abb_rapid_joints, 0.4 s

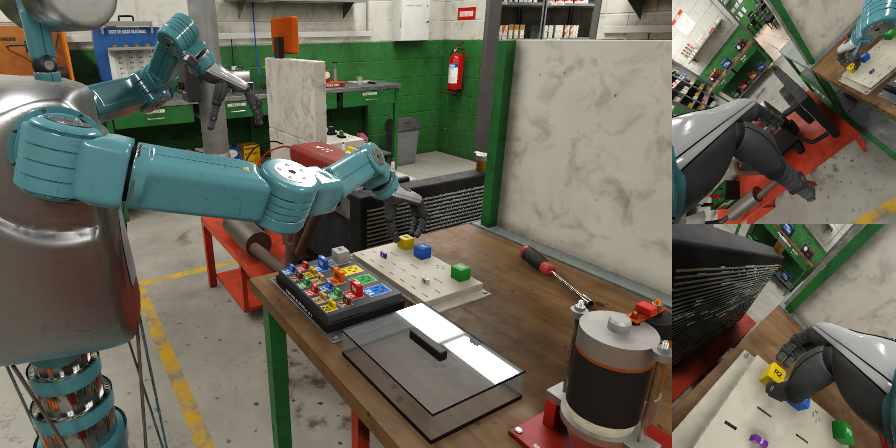R joints 79 12 -71 52 -142 57 -135, 720 -117 52, 9 0 -100, 100 0 9, 35, tips 15 22 124, 24 72 125, 7 72 125. L joints 98 47 -56 128 73 -109 71, 443 186 288, 0 0 -100, -100 0 0, 96, tips 15 12 123, 21 -106 124, 4 -106 125. Torso joints 287. Base. Camera 72 -958 480, 45 82 -36, 87 -49 -2
T_ROB_R: MoveAbsJ [79.4,11.9,-70.6,51.7,-142.5,57.3,-134.9], vmax, fine, tool0;
T_ROB_R: g_MoveTo 35.3;
T_ROB_R: Set_thumb [15.3,21.7,123.9];
T_ROB_R: Set_index [24.0,71.9,125.2];
T_ROB_R: Set_middle [6.6,72.2,125.2];
T_ROB_L: MoveAbsJ [97.6,46.6,-55.6,127.7,72.7,-108.8,70.6], vmax, fine, tool0;
T_ROB_L: g_MoveTo 96.0;
T_ROB_L: Set_thumb [15.2,12.0,123.1];
T_ROB_L: Set_index [21.2,-105.7,124.2];
T_ROB_L: Set_middle [4.1,-106.2,125.3];
Set_torso [286.7];
Set_base [0.0,0.0,0.0];

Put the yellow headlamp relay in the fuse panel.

T_ROB_R: MoveAbsJ [79.3,12.1,-72.1,51.2,-142.0,55.9,-134.1], vmax, fine, tool0;
T_ROB_R: g_MoveTo 36.0;
T_ROB_R: Set_thumb [15.4,21.2,123.9];
T_ROB_R: Set_index [24.1,72.2,125.2];
T_ROB_L: MoveAbsJ [97.5,46.7,-55.6,127.8,72.7,-108.7,70.6], vmax, fine, tool0;
Set_base [0.0,0.2,0.0];
